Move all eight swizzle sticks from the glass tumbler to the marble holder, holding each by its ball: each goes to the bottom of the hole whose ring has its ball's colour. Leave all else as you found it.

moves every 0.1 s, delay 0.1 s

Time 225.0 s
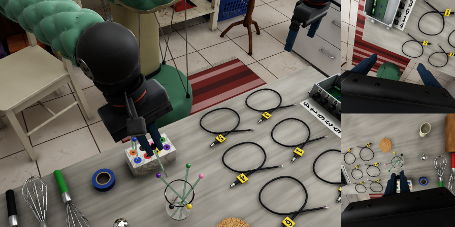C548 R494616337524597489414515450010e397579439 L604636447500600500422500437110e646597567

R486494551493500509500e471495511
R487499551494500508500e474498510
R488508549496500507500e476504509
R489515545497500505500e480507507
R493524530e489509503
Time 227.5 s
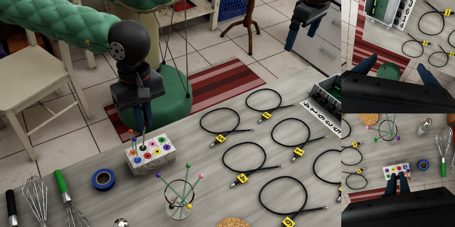C548 R487640366509598481413498450010e375587446 L604636447500600500422500437110e646597567

R500476502499500499500
R500473501493500496500
R500478501488500493500
R500483501488500492500
R501487501490500493500
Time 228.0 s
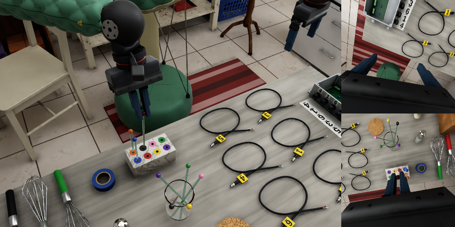C548 R487629366517593468413499450010e369587450 L604635448500600500422500437110e646597567

R501493501494500496500
hold
hold
hold
L500500502
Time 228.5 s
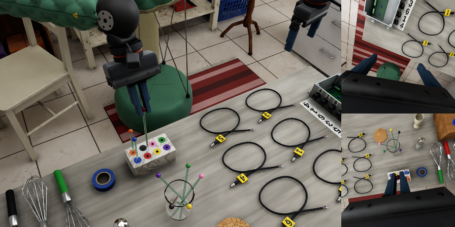C548 R488627366520591463413499450010e367588451 L604636447500600500422500437110e646597567

hold
hold
R500500502
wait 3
R499513501
R499526501500500501500e507501496
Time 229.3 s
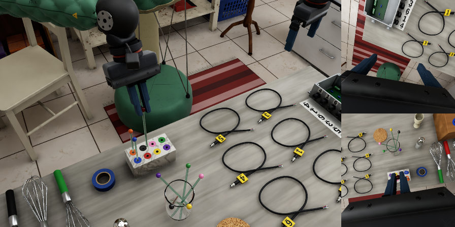C548 R487629366520591463413499450010e367588451 L604636448500600500422500437110e646597567

R500527501
R501517502
R500513502
R500510502
R500506502
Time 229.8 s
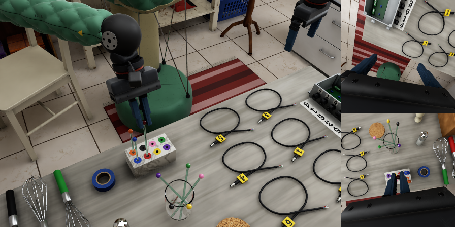C548 R487640366519591463413498450010e367590451 L604636447500600500422500437110e646597567

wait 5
R501500501
hold
hold
hold
R500511502
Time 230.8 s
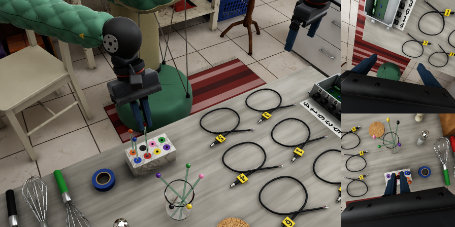C548 R488640366519591463413498450010e367590451 L604636447500600500422500437110e646597567

R500522502
R500524501
R500518501
R500509502
R500503502
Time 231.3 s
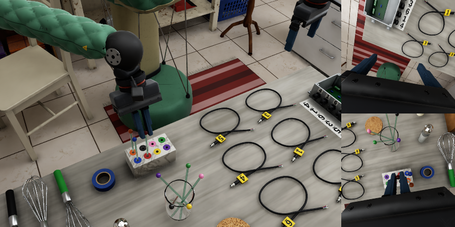C548 R488649365519591463413498450010e367593450 L604636447500600500422500437110e646597567

hold
hold
R500501501501500500510
R500501502501500500506
R500501502500500500500
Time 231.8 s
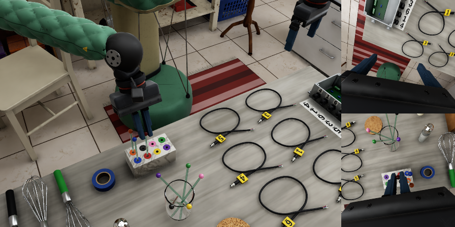C548 R488650366519591464413499450020e367593450 L604636447500600500422500437110e646597567

hold
hold
hold
hold
hold
R500486501501500500500
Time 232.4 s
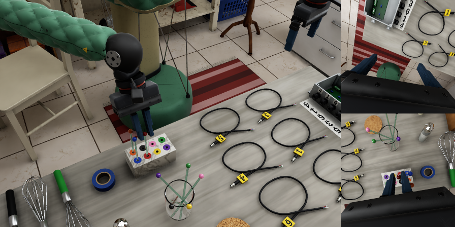C548 R488650366519591463413499450016e367593450 L604636448500600500422500437110e646597567

R501473499503501500500e511489495
R505470486506503500500e524483489
R510475471510504499508e539482482
R514489460513504499500e550486478
R515500454513505499500
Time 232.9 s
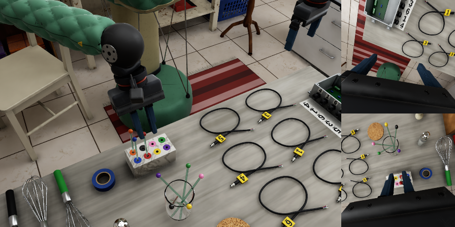C548 R491638354519595476411507455024e379586445 L604636448500600500422500437110e646597567

R516505452512505499500
R515505453512505499500
R515504455512505499500e576504479
R514505459511504499500e581506482
R513507466509504499500
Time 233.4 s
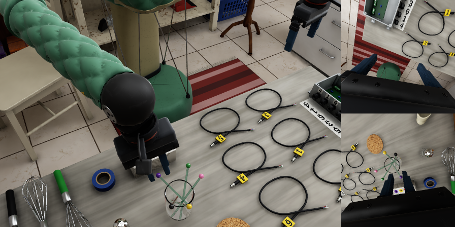C548 R498641328521598498408519466024e411586434 L604636447500600500422500437110e646597567

R510510474507503500500
R505509486504502500500 L499500501
hold
R498500501
hold
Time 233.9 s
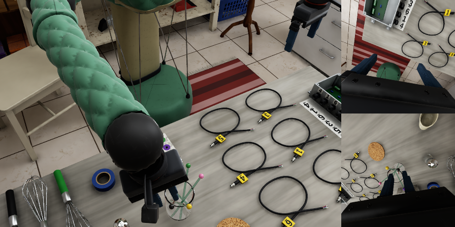C548 R501644321522597504407522470024e427590431 L604636447500600500422500437110e646597567

hold
R503511503
R506526503499500500500 L500501501
R506530503
R505523503499500499476
